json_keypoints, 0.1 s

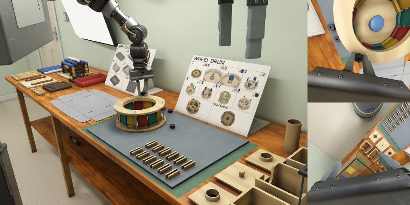R 539 -285 472, 0 0 -100, 0 100 0, 110. L 411 572 116, 0 0 -100, -99 -15 0, 24. Base. Camera 358 -732 552, 7 93 -35, 99 -10 -6
{"right": {"points": [539.1, -284.6, 591.7, 539.1, -349.6, 471.7, 539.2, -219.6, 471.7]}, "left": {"points": [410.7, 571.5, 236.3, 389.2, 568.5, 116.2, 432.5, 575.0, 116.3]}, "base": [0.0, 0.0, 0.000]}

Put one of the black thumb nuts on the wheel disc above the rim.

{"right": {"points": [539.7, -284.3, 591.6, 539.6, -349.2, 471.6, 539.7, -219.2, 471.6]}, "left": {"points": [410.8, 571.6, 234.1, 401.0, 572.6, 114.1, 420.9, 571.1, 114.1]}, "base": [0.1, 0.0, 0.000]}
